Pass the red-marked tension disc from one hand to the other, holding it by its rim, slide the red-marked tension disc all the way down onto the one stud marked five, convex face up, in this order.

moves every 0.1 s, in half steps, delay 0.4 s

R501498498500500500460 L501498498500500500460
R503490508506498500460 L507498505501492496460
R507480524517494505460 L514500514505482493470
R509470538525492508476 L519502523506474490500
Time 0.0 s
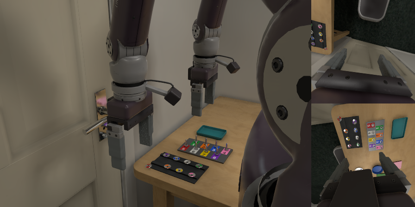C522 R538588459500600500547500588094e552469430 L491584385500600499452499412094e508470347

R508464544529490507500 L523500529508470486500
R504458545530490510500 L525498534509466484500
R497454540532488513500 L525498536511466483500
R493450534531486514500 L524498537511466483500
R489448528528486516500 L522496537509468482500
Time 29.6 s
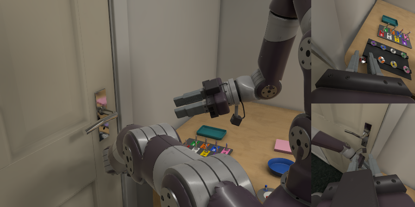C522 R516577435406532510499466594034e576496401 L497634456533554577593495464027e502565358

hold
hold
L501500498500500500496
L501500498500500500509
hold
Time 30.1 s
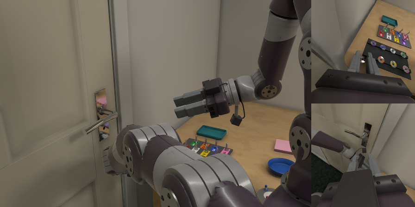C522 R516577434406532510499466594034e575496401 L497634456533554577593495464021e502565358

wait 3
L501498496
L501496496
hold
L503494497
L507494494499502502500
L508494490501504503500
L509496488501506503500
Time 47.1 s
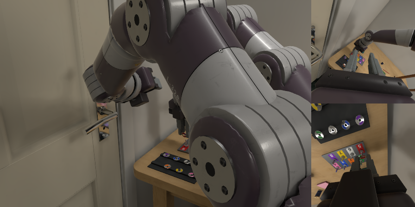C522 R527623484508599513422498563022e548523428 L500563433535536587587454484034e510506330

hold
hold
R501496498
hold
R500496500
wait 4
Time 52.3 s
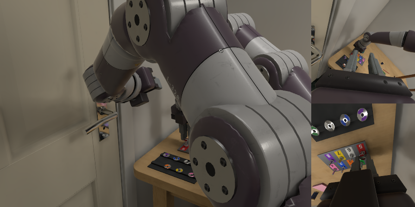C522 R530629486508599511421500561021e549528432 L500563433535536587587454484034e510506330

R501510496
R501510496
R501508496
R501506498
hold
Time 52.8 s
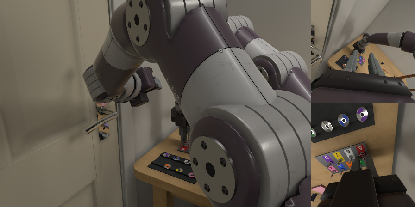C522 R530632486508599511421500561021e549530433 L500563433535536587587454484034e510506330

hold
hold
R501498496500500500510
hold
hold
R501496498
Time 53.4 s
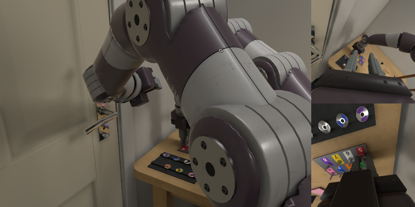C522 R530634486508599511421500561021e548531433 L500563433535536587587454484034e510506330

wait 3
R501480498
R499460497
R497440492
R494432489
R493438486
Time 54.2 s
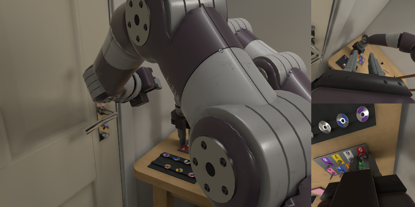C522 R530633486508599511421500561031e549530433 L500563433535536587587454484034e510506330

R493454486
R494468489
R496478494
R498488495
hold
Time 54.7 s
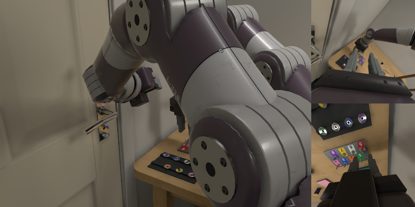C522 R528619484508599511421500561031e550521427 L500563433535536587587454484034e510506330

hold
hold
hold
hold
hold
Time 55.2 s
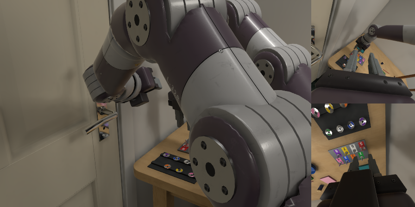C522 R527615483508599511421500561031e550519426 L500563433535536587587454484034e510506330

hold
hold
hold
hold
hold
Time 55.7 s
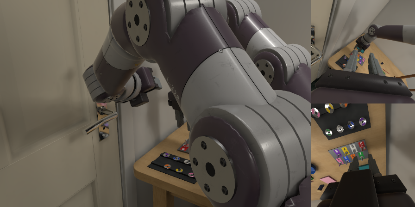C522 R527615483508599511421500561031e550519426 L500563433535536587587454484034e510506330

hold
hold
hold
hold
hold
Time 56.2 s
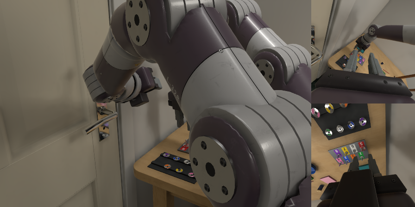C522 R527615483508599511421500561031e550519426 L500563433535536587587454484034e510506330

done
